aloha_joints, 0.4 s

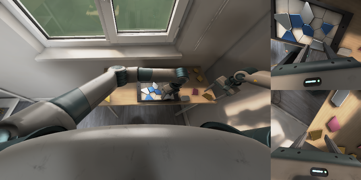R joints 85 87 -118 103 -99 58 -96, 405 -610 47, 0 0 -100, 90 43 0, 80. L joints 59 -17 -90 81 -121 94 121, 404 -255 50, 0 1 -100, 40 -91 -1, 64. Torso joints 795. Base. Camera 119 -7 700, 47 -1 -88, -2 -100 0
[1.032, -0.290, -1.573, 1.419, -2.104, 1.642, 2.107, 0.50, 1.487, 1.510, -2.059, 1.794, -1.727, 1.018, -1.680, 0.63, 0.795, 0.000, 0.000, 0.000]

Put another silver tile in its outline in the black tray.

[1.032, -0.289, -1.573, 1.420, -2.104, 1.643, 2.108, 0.43, 1.480, 1.508, -2.062, 1.792, -1.736, 1.005, -1.671, 0.63, 0.795, 0.000, 0.000, 0.000]
